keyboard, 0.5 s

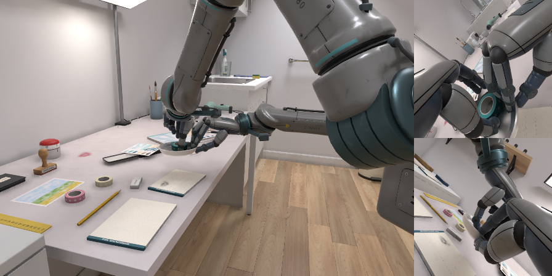R -25 244 775, -65 75 -9, -74 -66 -15, 0, tips 16 43 120, 21 57 122, 5 54 123, -12 58 119, -28 54 107. L -71 229 795, -12 95 29, 7 30 -95, 52, tips 15 -13 122, 24 -80 123, 6 -81 123, -8 -30 77, -18 -32 67. Camera 340, 0 27 96, 100 -1 0

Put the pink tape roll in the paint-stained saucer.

L> a9 r36 s11 x1 thumb 1 -3 0
